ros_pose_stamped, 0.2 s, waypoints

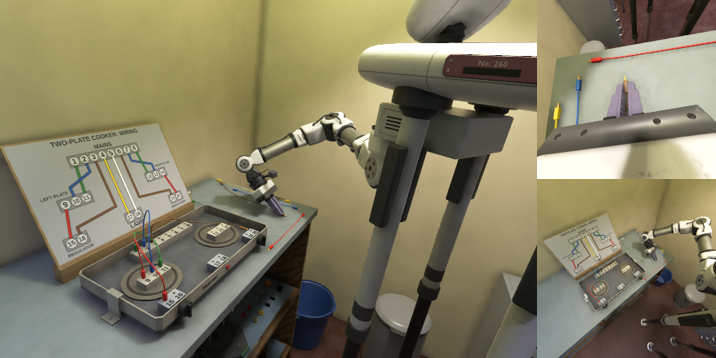R 603 72 18, -58 -40 -71, -57 82 0, 7. Base. Camera -227 710 539, 77 -53 -35, -54 -84 9
pose: {position: {x: 0.6027, y: 0.0716, z: 0.0178}, orientation: {x: 0.276, y: -0.882, z: 0.115, w: 0.365}}
gripper: {position: 0.0072}
base: {forward: 0.0000, left: 0.0000, turn_left: 0.000}

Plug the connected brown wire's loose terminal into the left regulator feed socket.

pose: {position: {x: 0.6036, y: 0.0713, z: 0.0178}, orientation: {x: 0.276, y: -0.882, z: 0.114, w: 0.365}}
gripper: {position: 0.0222}
